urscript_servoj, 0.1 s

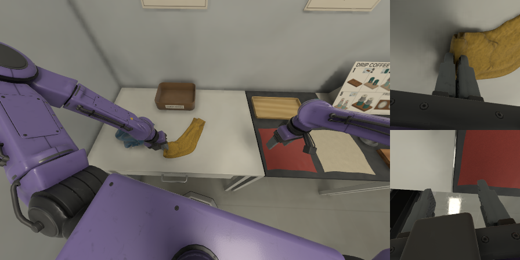R joints 136 47 32 114 -48 -72 36, 461 -251 959, 0 0 -100, 50 -87 0, 64. L joints 140 46 -1 135 -97 -20 -77, 346 257 837, 12 -23 -97, 47 -84 26, 8. Torso joints 773. Base. Head 17 58. Camera 116 20 1474, 51 15 -85, 29 -96 0
servoj([2.3689, 0.8160, 0.5614, 1.9890, -0.8430, -1.2544, 0.6249]) # right
rq_move(80) # right
servoj([2.4393, 0.8012, -0.0232, 2.3494, -1.6845, -0.3544, -1.3497]) # left
rq_move(234) # left
set_torso([0.773])
set_base([0.000, 0.000, 0.0000])
set_head([0.2963, 1.0128])

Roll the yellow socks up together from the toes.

servoj([2.3673, 0.8174, 0.5604, 1.9875, -0.8446, -1.2540, 0.6227]) # right
servoj([2.4660, 0.9009, -0.1373, 2.3375, -1.8012, -0.2587, -1.4521]) # left
rq_move(238) # left
set_base([0.000, 0.000, 0.0001])
set_head([0.2945, 1.0128])
